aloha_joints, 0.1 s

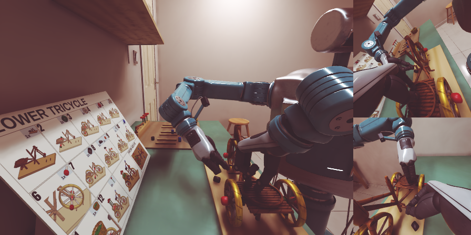R joints 118 53 -108 86 143 -60 -7, 541 -178 874, -55 43 -72, 74 66 -17, 0, tips 14 42 124, 18 48 125, 6 44 72. L joints 110 -4 -81 44 117 -79 -60, 588 -87 891, 0 0 -100, 29 96 0, 0, tips 15 -37 125, 16 -58 125, 6 -44 74. Torso joints 137. Base. Camera 923 10 1121, -69 -67 -25, -69 72 -1
[1.916, -0.067, -1.409, 0.762, 2.039, -1.377, -1.053, 0.00, 0.015, -0.037, 0.125, 0.016, -0.058, 0.125, 0.006, -0.044, 0.074, 2.061, 0.917, -1.888, 1.507, 2.497, -1.049, -0.130, 0.00, 0.014, 0.042, 0.124, 0.018, 0.048, 0.125, 0.006, 0.044, 0.072, 0.137, 0.000, 0.000, 0.000]

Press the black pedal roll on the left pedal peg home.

[1.890, -0.075, -1.417, 0.748, 2.031, -1.362, -1.074, 0.10, 0.012, -0.032, 0.126, 0.014, -0.067, 0.128, 0.006, -0.044, 0.074, 2.057, 0.913, -1.884, 1.490, 2.502, -1.060, -0.137, 0.00, 0.015, 0.043, 0.124, 0.016, 0.050, 0.126, 0.006, 0.044, 0.069, 0.136, 0.000, 0.000, 0.000]
